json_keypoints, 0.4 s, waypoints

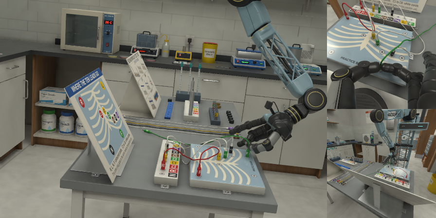R 393 -149 860, 77 6 -63, 8 -100 0, 0, tips 0 -14 157, 30 107 170, 0 9 158, -30 106 170. Camera 909 1137 1298, -15 -96 -24, -99 13 9
{"arm": {"points": [300.7, -156.9, 935.4, 392.5, -139.1, 859.6, 394.2, -159.2, 859.6], "thumb": [0.0, -14.4, 157.0], "index": [30.3, 106.6, 170.2], "middle": [0.0, 9.0, 158.0], "ring": [-30.3, 106.4, 169.7]}}

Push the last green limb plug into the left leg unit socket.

{"arm": {"points": [291.6, -156.5, 971.7, 382.6, -126.6, 895.9, 386.2, -171.2, 895.9], "thumb": [0.0, -25.7, 158.0], "index": [30.3, 125.0, 157.3], "middle": [0.0, 22.4, 160.1], "ring": [-30.3, 124.4, 157.0]}}
